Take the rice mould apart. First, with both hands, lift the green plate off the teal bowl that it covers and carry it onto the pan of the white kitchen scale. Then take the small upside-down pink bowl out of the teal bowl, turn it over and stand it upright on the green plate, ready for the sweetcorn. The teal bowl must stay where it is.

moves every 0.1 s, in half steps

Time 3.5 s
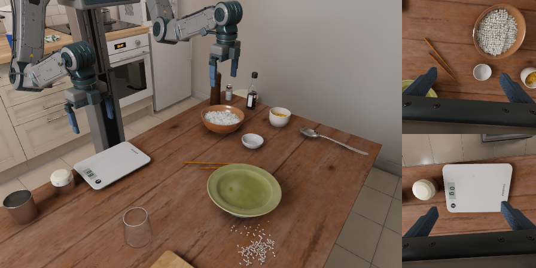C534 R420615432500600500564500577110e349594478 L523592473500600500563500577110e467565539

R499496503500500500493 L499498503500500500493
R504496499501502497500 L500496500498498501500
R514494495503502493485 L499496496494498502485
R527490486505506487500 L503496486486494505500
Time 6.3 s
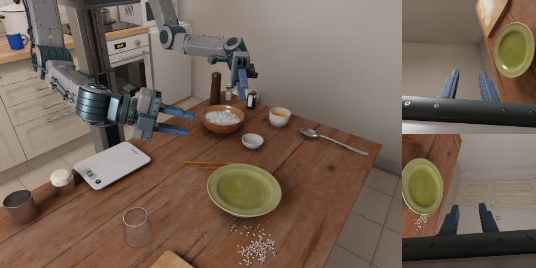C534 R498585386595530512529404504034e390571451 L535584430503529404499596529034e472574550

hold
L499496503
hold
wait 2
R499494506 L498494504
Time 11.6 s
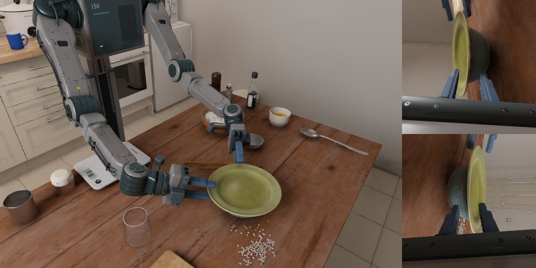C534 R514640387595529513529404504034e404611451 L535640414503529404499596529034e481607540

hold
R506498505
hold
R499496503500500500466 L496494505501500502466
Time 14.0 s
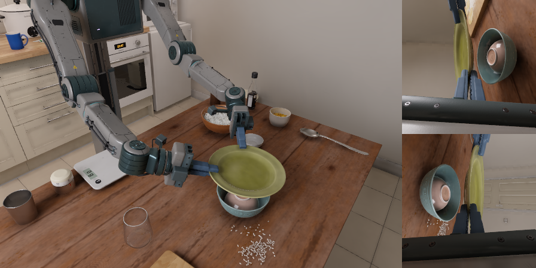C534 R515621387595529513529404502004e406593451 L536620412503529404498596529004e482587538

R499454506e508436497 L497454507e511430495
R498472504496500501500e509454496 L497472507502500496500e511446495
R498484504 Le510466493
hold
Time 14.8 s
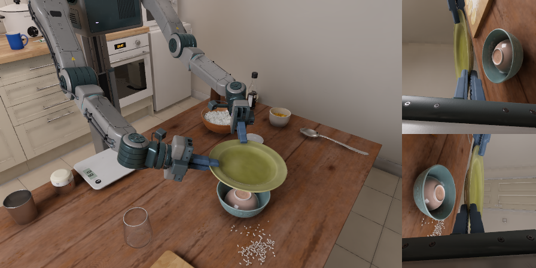C534 R515617387595529513529404503004e407586451 L536617412503529404499596529004e482579538

R487496521496506501500 L489496519502504499500
R476500536496510501500 L482500531502510499500
R466502550496516498500 L478500542502514499500
R453504566496522498500 L468502553501520497500
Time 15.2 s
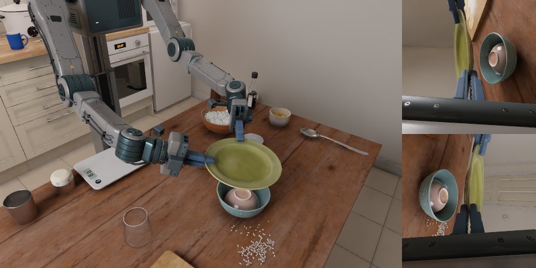C534 R512618392595530507530405502004e401595456 L533618416498530405500595530004e480584540

R440504579497526499500 L460504559501526497500
R427504588497530499500 L451504563499532498500
R418506592497534499500 L443506563499534498500
R409506593497536499500 L436506558499538498500
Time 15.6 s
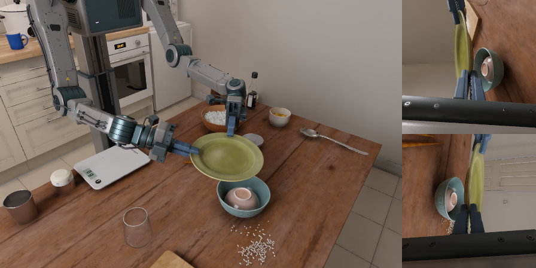C534 R501620405595530489529404497004e385613471 L525619425482530406505595530004e478592546

R403506592497536499500 L429506553499540498500
R398506588497538499500 L424506544499542498500
R394506586499538498500 L418508539499542498500
R392508583499540498500 L413510535499544498500
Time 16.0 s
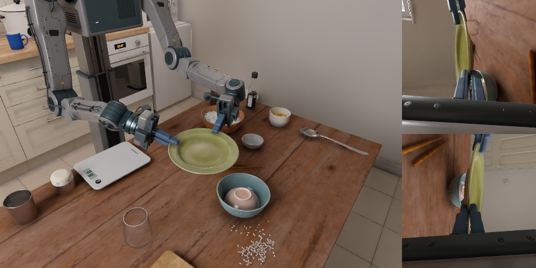C534 R484622418590529468527404490004e368624490 L513621432461530413512595527004e476596549

R391510581499540498500 L409514530501544497500
R389514578498542501500 L403518527501546497500
R387520576498542501500 L399522525502544499500
R386524575498542501500 L395526523500544500500
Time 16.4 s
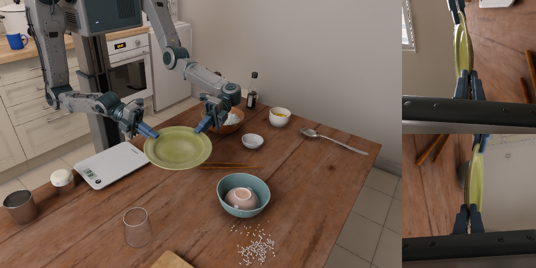C534 R467625430580529447524404484004e354628511 L498625437441530425518595524004e474596548

R388532574497542499500 L391532521499544498500
R390538572497540499500 L389538522499542498500
R391544571497538499500 L389544522499540498500
R397550570498534501500 L393550524499536498500
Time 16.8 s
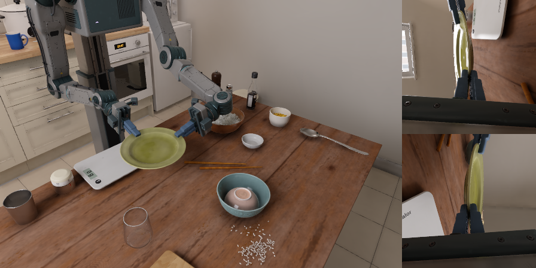C534 R449631441565528430519404479004e345626535 L481631440425529441523596519004e471595545

R402554566498532501500 L397554526501534497500
R415556563498526501500 L407556527501530497500
R424556559498522501500 L417556527501524497500
R438554552499518503500 L429552527501520497500
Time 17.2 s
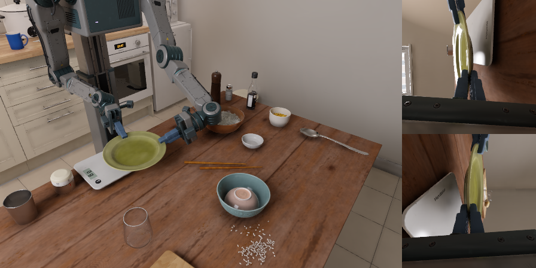C534 R435640450554528421515404476004e339621553 L467640444416530454525596515004e468593542

R448550545499514503500 L441548523499514498500
R460542537 L454540521499510498500
R469536529498506501500 L464534517501506497500
R479530522 L476526514501504497500
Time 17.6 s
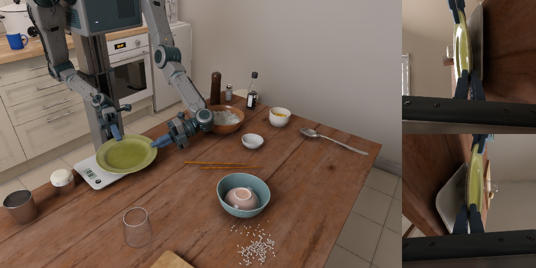C534 R428647455549529417514404475004e336617561 L459647447413529460526596514004e466594541

R485526517 L482520510
R491518511 L488512508
R494512509 L493506504
hold
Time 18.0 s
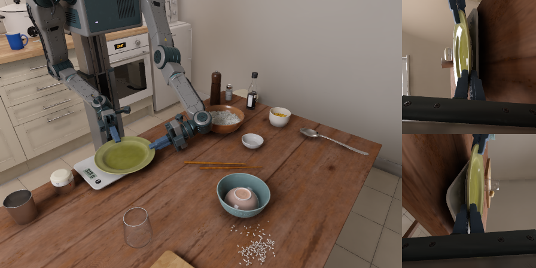C534 R427650457548527417513404476004e335616563 L458649448413529460526596513004e466594542

L497502502501500497500
L498500501
hold
hold
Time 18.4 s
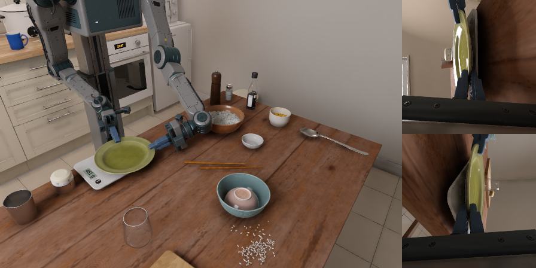C534 R427650457548527417513404476004e335616563 L458649448413529460526596513004e466594542

L499496503
hold
L499496503502500499500
hold
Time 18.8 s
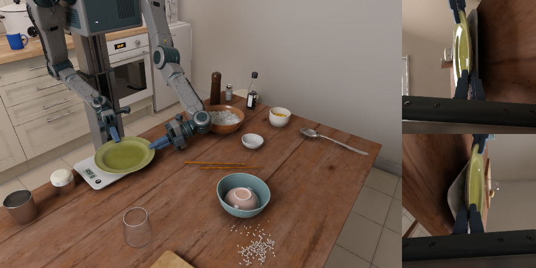C534 R426650457548527417513404476004e335616563 L458649448413529460526596513004e465595542

L498498501500500500511
hold
hold
hold
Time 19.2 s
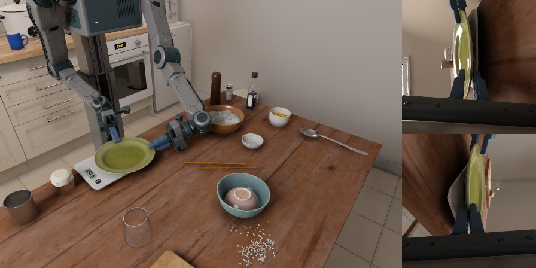C534 R427650457548527417514404476004e335616563 L458649448413529460526596513015e466595542

hold
R499502503
R498502504
R495502503 L502498503
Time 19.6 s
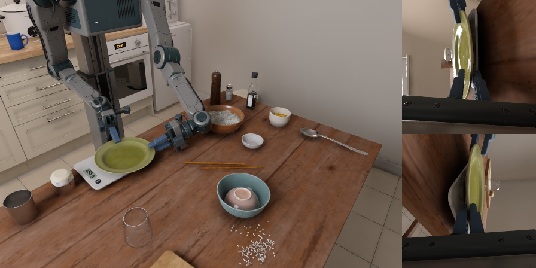C534 R426650457548527417514404476004e335616563 L457649448413529460526596513015e465595542

R488502501 L505498504
R480502499 L509496506
R472502497 L512496507
R468502495 L513494508
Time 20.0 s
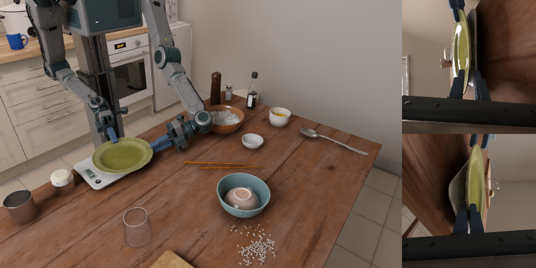C534 R424650456549527417514404477004e331615561 L459649449413529460526596513015e466594542

R468504495 L513494508
R473504496 L510494508
R482504498
R488502501
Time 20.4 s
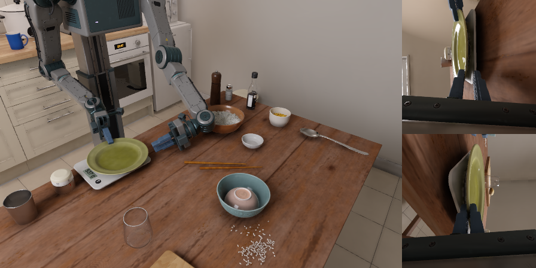C534 R420650455550527417514404477004e327615559 L461649449413529460526596513015e467594543

L501496504
hold
R497502502
hold
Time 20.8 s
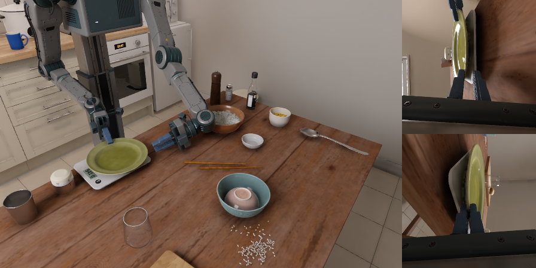C534 R420650455549527417514404477004e326615559 L461649450413529460526596513015e467595543

R498498501497500499500
hold
hold
R499496503
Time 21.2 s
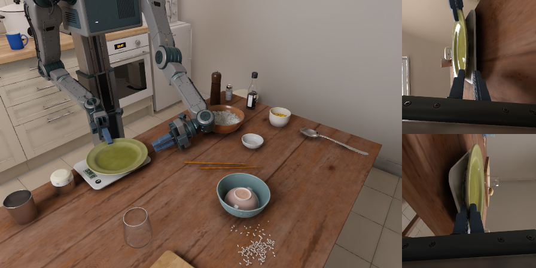C534 R420650455550526417513403478004e326615559 L461649450413529460526596513015e467595543

R499496503500500500510
R499498503503500501500
hold
R499498503
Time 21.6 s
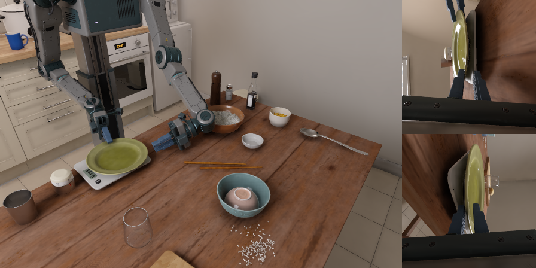C534 R420650455550526417513404477013e326615559 L461649450413529460526596513015e467595543

hold
R497500507501502502500 L502494503
R493502512504502502500 L506490505
R487500521505502504500 L517482510
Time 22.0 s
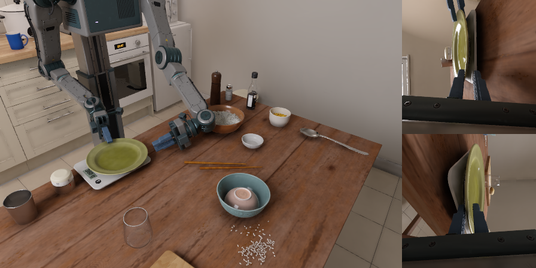C534 R420650456549527417514404476013e326615559 L461648450413529460526596513015e467595543

R481498530 L526472516
R476488540 L535464520
R474476547500500500504 L539460522499500498503
R479462541498500501500 L540460519497500499500
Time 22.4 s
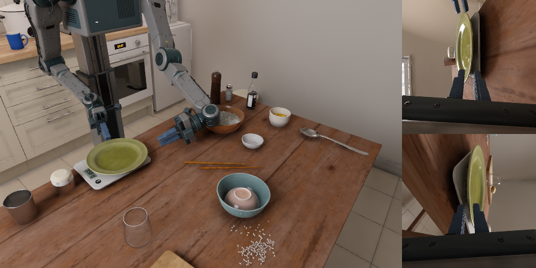C534 R416648462549529418515404475014e325611565 L467643452413530460527595513015e467598545

R490450528495498503508 L539464515494500499505
R513440505490492507500 L539464507491498497500
R537436480483488514513 L542464501486498493507
R564438452476482518500 L547460495479496490500
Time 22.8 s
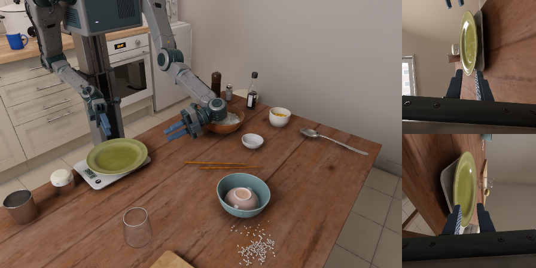C534 R418640462550527418520404481027e325609569 L473638453414529457529595508022e468598547

R584444428471478525504 L555454492473496489503
R600450415467474527500 L561450490469494487500
R605454409464474529504 L563448489468494485500
R609454407464472529500 L563446489468494485500
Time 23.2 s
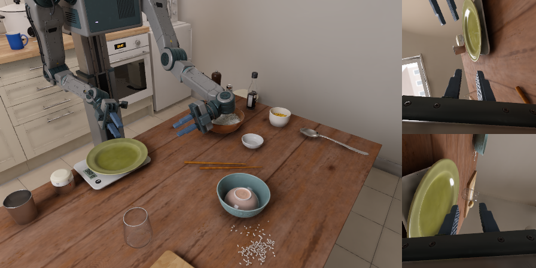C534 R434632449558520421535406501035e333619555 L483631451418528450536593494025e472598548

R607454408463472530504 L563446489468494485505
R607454408463472530500 L564444491468494485500
R607454408463474530504 L562446492468492485500
R608456410465474531500 L562446492468492485500
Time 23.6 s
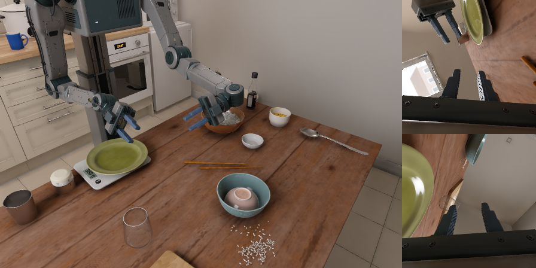C534 R451626434566515427548416526043e343626534 L493623450422526443544588480030e477596549

R609456412466474532503 L564444491468492485500
R614462418470474535500 L561442490468494485500
R617466423474474537503 L557444491468494485500
R621474433479474541500 L555444492468492485500
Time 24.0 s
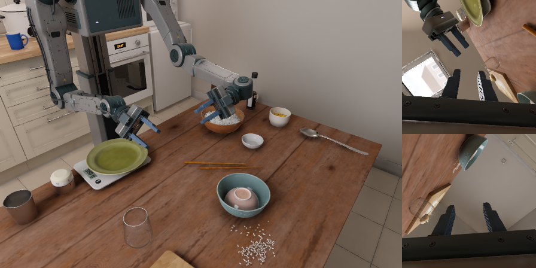C534 R469620420573517434557431545049e358628514 L503614448426521436552579467030e482593550

R623478439483476543503 L552444491470492484500
R626482446487476545500 L550442492470492484500
R627484448489478548503 L549442494470492484500
R627486448490478550500 L549442494470492484500
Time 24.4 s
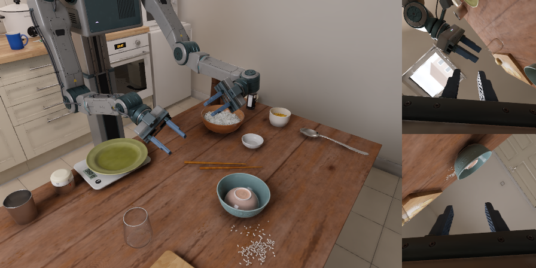C534 R490618411575531442565451558055e378625500 L511606446431517430560568457030e486591550

R627486448490478550503 L548444492470490484500
R625486449490478550500 L548442492470490484500
R623486450489480548503 L548442492470490484500
R622484449489480548500 L547442495470492484500
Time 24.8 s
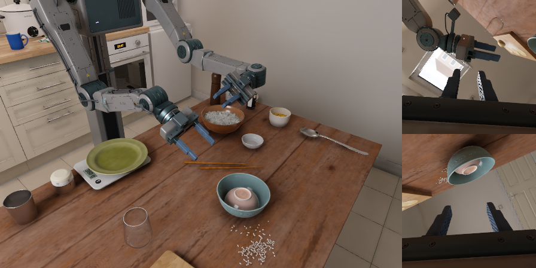C534 R510617402571548448568473568061e400615488 L519597444436511424568554450030e490588551

R622484449491480547500 L547442495471492486500
R616484450491480547500 L544444494473492485500
R605486455492482542500 L540448495475492488500
R583488466494486533500 L531458496481494489500
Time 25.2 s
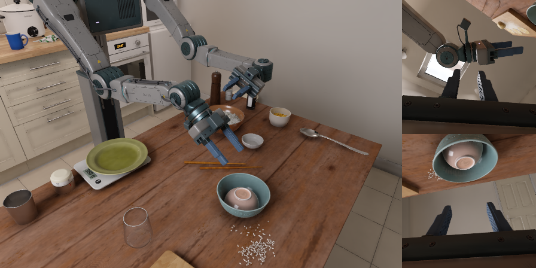C534 R529615394562562452565493576061e421596476 L526589443440504420573541446030e494584551

R558490475495490525500 L523466499484496491500
R534492486497494517500 L513478501491496494500
L506484501493498497500
R506494498
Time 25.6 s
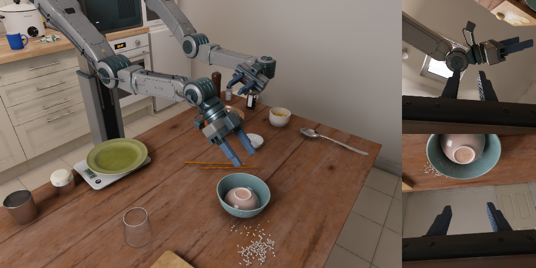C534 R535614391558567453563500578061e430584471 L529586443441501419576536445030e496582551

R500496500
hold
L497498502
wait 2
R496496501 L495498503
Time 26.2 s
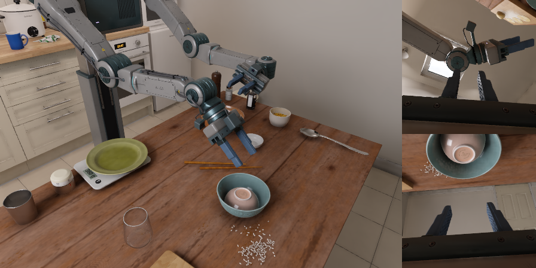C534 R535614391558567453563500578061e430583471 L529586443441501419576536445030e496582551

hold
L495498503
hold
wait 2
R498502501 L497502502
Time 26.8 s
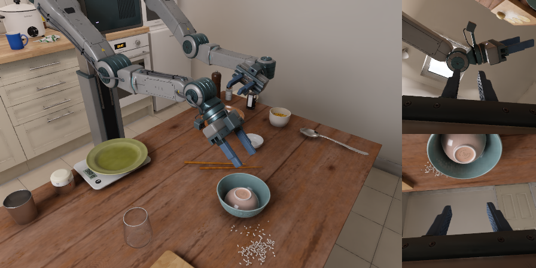C534 R535614391558567453563500578061e430583471 L529586443441501419576536445030e496582551

R498514501e504510495 L497514502e505510497
R498532501e504528495 L497534502e505530497
R497552502e502546496 L497552502e505546497
R498564501e502550496 L498566501e505548497
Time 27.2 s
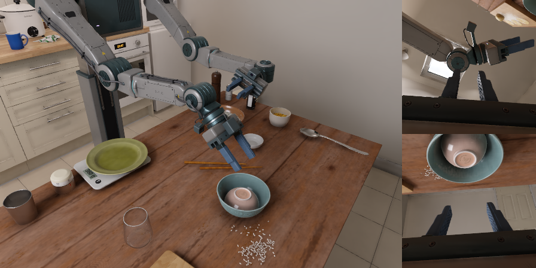C534 R535619391558567453563500578061e430587471 L528591443441501419576536445030e496587551

R498566501e502550496 L499564503e505548497
R498560504e503550498 L498558504e505548497
R498550504e503548498 L498550504e505548497
R498538504e505548497 L497538502e503548498
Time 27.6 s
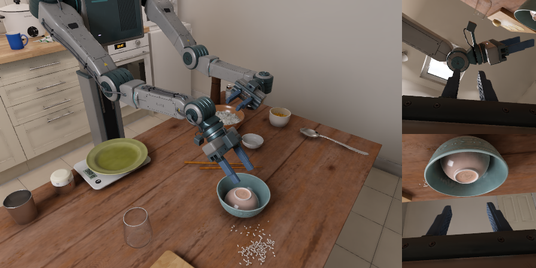C534 R535630391558567453563500578061e430597471 L529601443441501419576536445030e496596551

L497522502
hold
hold
hold
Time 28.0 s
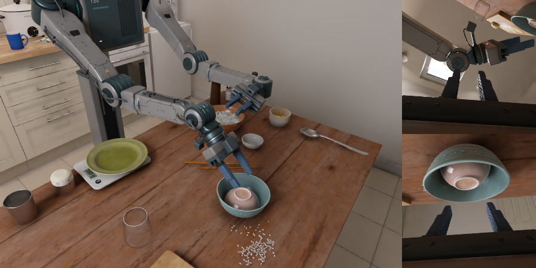C534 R535633391558567453563500578061e430601471 L529604442441501419576536445030e496601551

hold
hold
R498500501
R500504500
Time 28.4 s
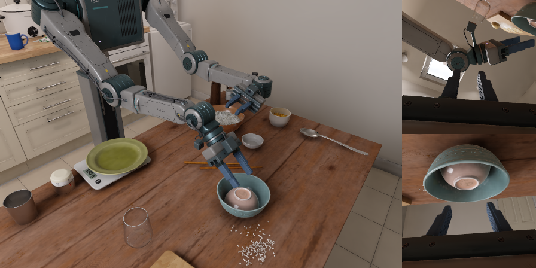C534 R535633391558567453563500578061e430601471 L529604443441501419576536445030e495601551

R499510498
R502522496
R503534493
R505544494
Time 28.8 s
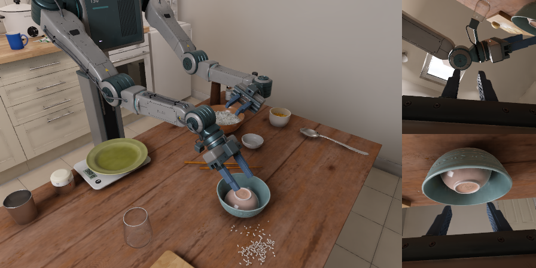C534 R536636390558567453563500578061e431600470 L528604443441501419576536445030e496601551

R504546495
R502540496
R499530498
R498520501
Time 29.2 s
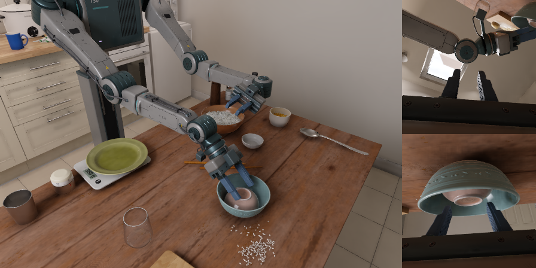C534 R537643389558567453563500578061e432597469 L529604442441501419576536445030e496601551

R497512502
hold
hold
hold
R497498502500500500460
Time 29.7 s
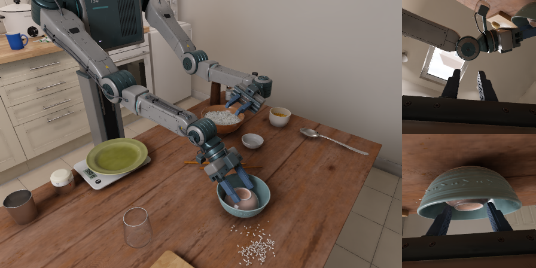C534 R537645389558567453563500578061e432597468 L528604443441501419576536445030e496601551

R497498502500500500460
R497498502500500500460
hold
R498498504501500502460
R497504502501500502490
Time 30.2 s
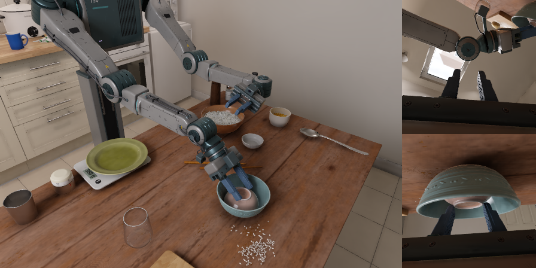C534 R537644389558566453563500578049e432596468 L528604443441501419576536445030e496601551

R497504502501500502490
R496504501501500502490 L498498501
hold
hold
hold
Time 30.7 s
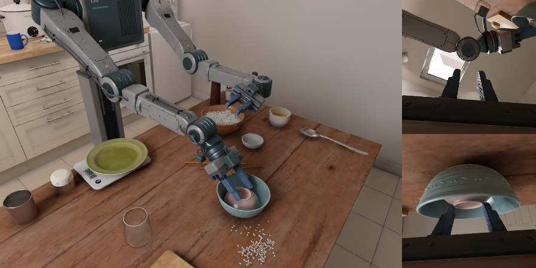C534 R537644389558567453563500578049e432596468 L528604443441501419576536445030e496601551

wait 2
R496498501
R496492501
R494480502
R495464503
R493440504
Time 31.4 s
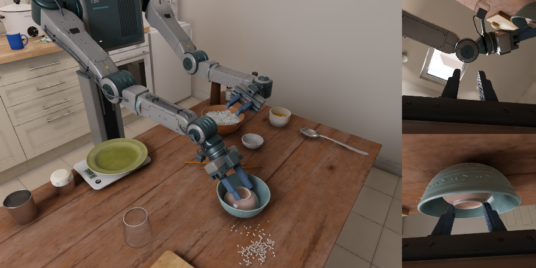C534 R536643388557567454563500578049e432597468 L529604442441501419576536445030e496601551

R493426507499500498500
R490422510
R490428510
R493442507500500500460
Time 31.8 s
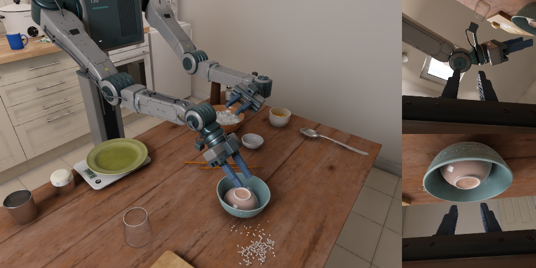C534 R535632389558567453563500578039e431600470 L528604443441501419576536445030e495601551

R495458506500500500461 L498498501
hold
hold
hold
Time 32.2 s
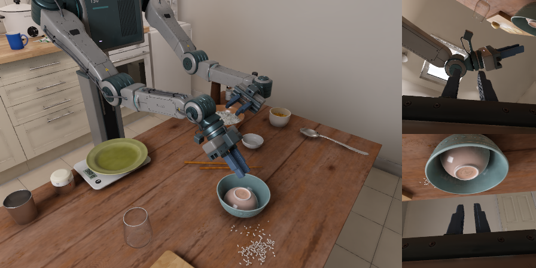C534 R535627390558567453563500578006e431600470 L529604443441501419576536445030e496601551

hold
R498496501500500500540
R498496501500500500540
R497496502500500500540
R497496502500500500540
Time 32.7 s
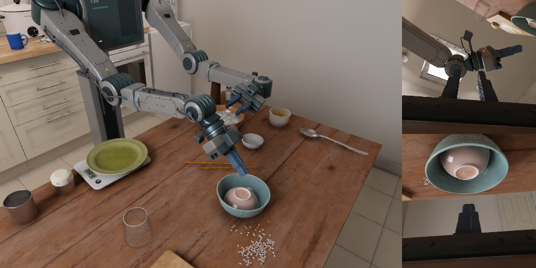C534 R535627390558567453563500578007e431600470 L529604443441501419576536445030e496601551

R497496502500500500540
R498496501500500500540
R498498501500500500521
hold
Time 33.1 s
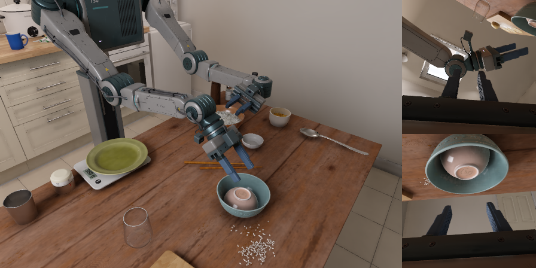C534 R535627390558567454563500578060e431600470 L529604443441501419576536445030e496601551

hold
R499504503
R499516503
R501536502
R500552500
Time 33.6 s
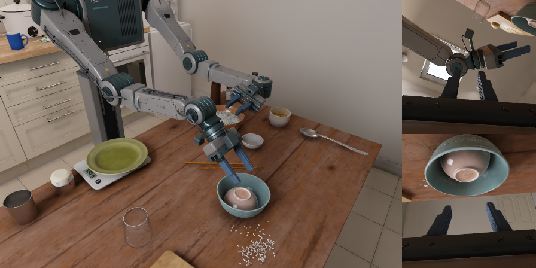C534 R535629390558567454563500578060e431600470 L529604443441501419576536445030e496601551

R502566499
R501568497
R500560500
R498546501
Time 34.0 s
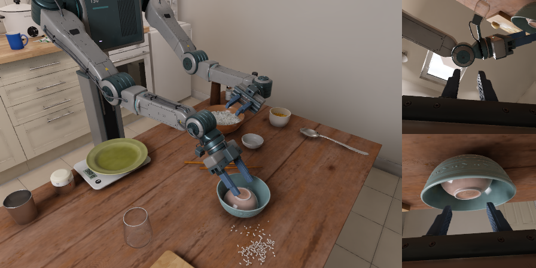C534 R536640389558567454563500578060e431599469 L529604443441501419576536445030e496601551

R498528501
R498516501
hold
hold
